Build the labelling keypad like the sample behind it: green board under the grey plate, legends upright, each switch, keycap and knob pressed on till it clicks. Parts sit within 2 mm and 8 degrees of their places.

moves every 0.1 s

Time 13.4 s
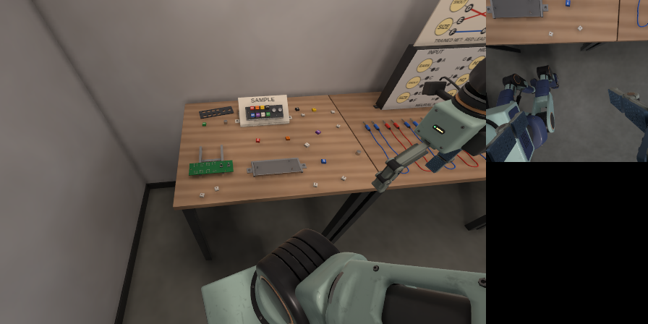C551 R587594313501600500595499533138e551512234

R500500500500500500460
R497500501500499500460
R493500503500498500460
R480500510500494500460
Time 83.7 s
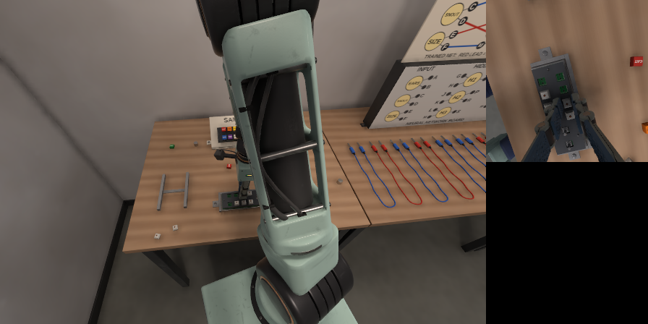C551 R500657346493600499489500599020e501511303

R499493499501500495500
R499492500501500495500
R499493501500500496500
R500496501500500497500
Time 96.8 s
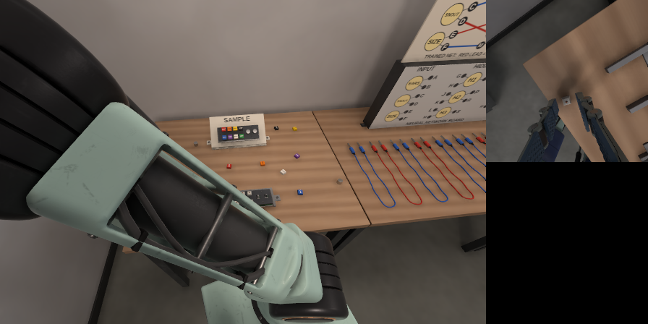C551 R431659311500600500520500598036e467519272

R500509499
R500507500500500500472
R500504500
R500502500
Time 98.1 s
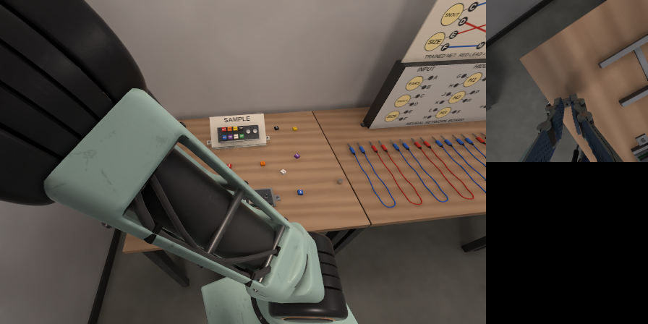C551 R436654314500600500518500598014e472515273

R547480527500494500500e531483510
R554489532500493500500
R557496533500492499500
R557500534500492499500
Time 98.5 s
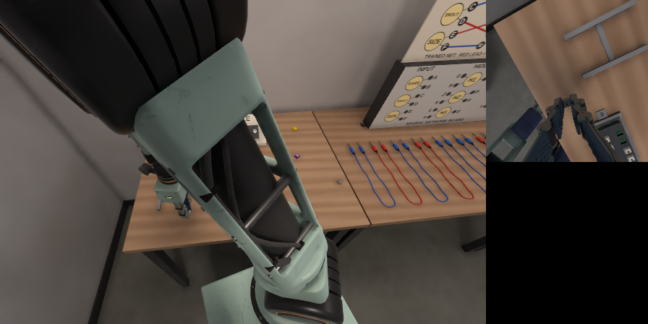C551 R459648327499600499507501600014e486509280

R558501534500492499500
R555501531501492499500
R550502528501493499500e509501518
R540507524501495499500
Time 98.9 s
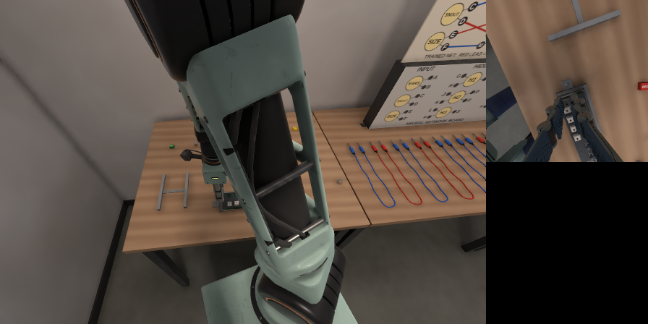C551 R483649340499600499495501600014e493508289

R530512519501496499500
R520513512501497499500
R510512506
R504509503
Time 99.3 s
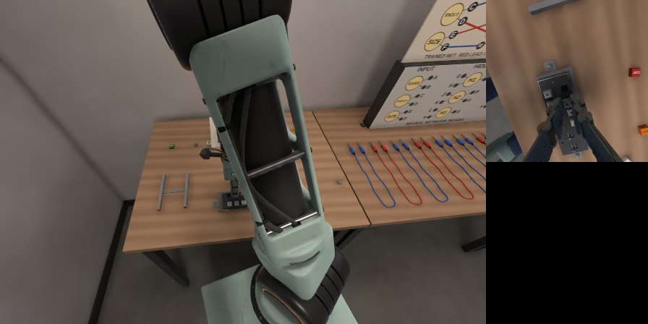C551 R493654346499600500491500600014e493511297

R501505501
hold
R500500500500500500500
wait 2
R500501500
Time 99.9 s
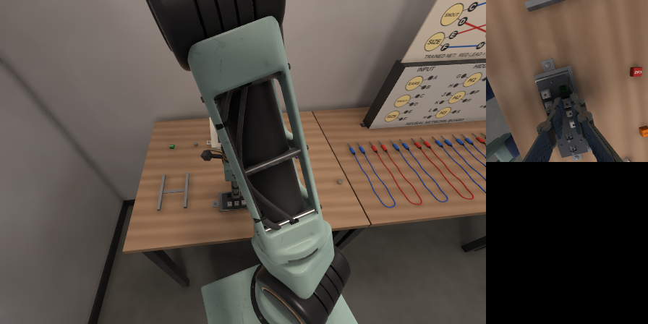C551 R493656346500600500491500600014e493511298

hold
R500503500
R500504500
R500504500
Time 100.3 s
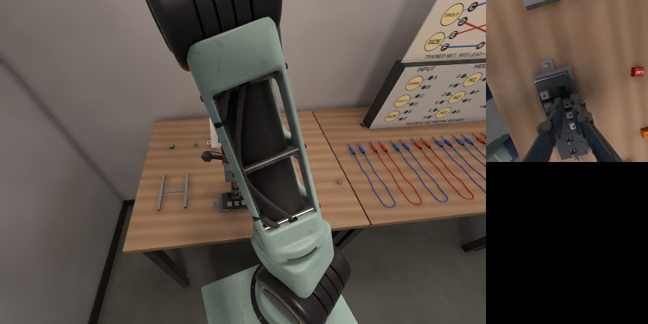C551 R493657346500600500491500600014e493512299

R500504499
hold
hold
R500501500500499500510
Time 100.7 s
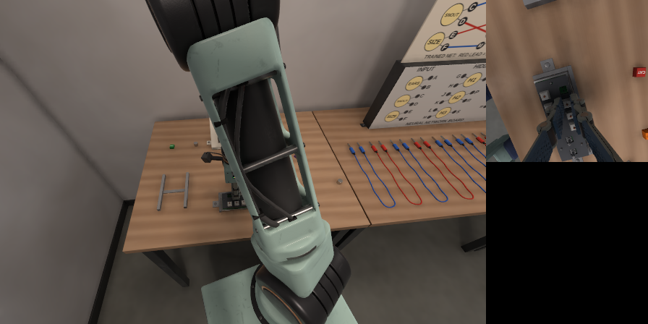C551 R493658346500600500491500600014e492512300

R500500500500499500505
hold
hold
hold
R500497500
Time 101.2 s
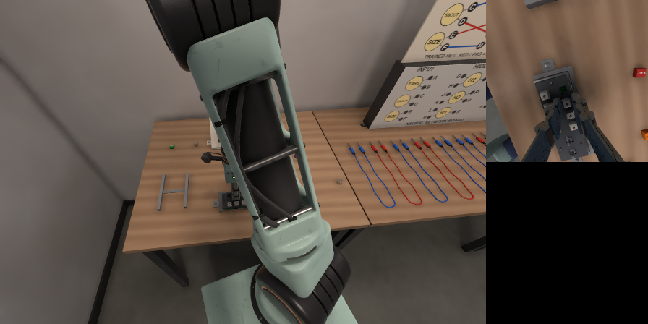C551 R493658346500600500490500599020e492512300

R500493500
R500492500
R500493500
hold
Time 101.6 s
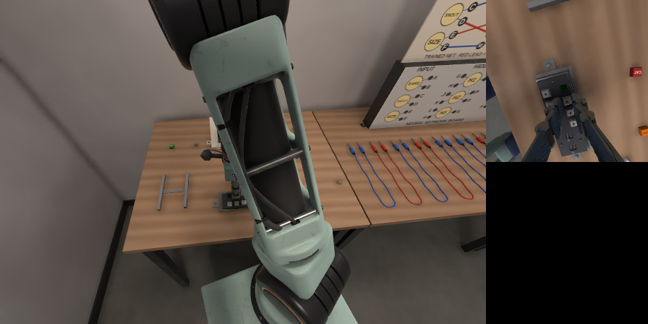C551 R493654346500600500490500599020e494511297

R500498500
hold
R500500500500500500480
R500501500
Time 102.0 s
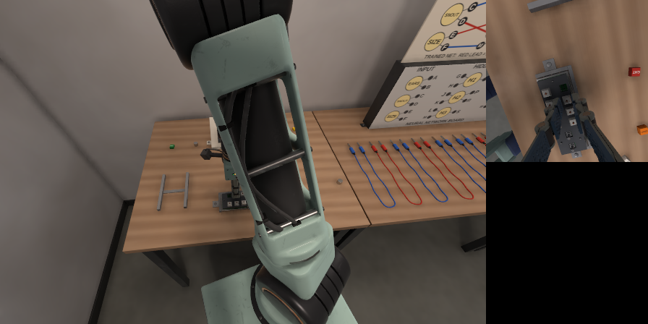C551 R493654346500600500490500599017e494510297

hold
hold
hold
hold
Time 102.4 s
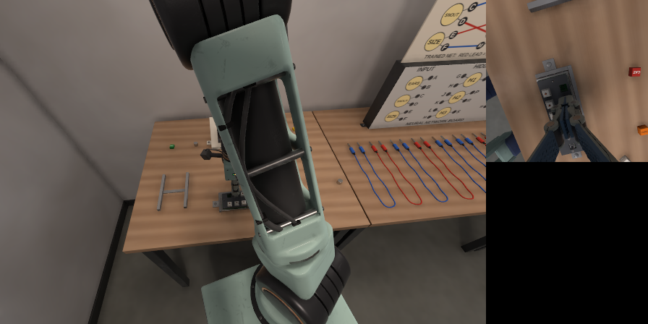C551 R493654346500600500490500599000e494511297

R500501500
R500503500
R500506501
R500507501
